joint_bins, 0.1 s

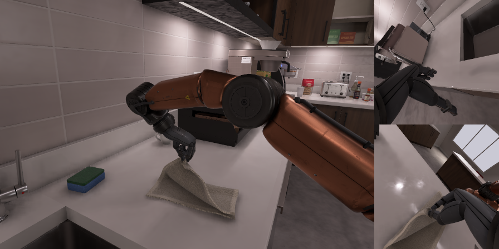R joints 46 38 -10 49 151 -109 -22, 246 -636 92, -10 -15 -98, -88 48 1, 0, tips 14 34 103, 14 47 104, 6 38 52, -8 36 47. L joints -12 27 12 102 117 -39 -118, 537 51 121, 0 0 -100, -100 0 0, 81, tips 13 10 103, 18 -89 104, 3 -89 105, -11 -90 102. Torso joints 24. Camera 417 -61 372, -28 -92 -28, -96 28 3

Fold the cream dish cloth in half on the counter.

127 131 128 122 128 125 128 0 128 128 128 128 128 128 128 128 128 128 128 128 128 128 128 128 128 128 128 255 128 128 128 128 128 128 128 128 128 128 128 128 128
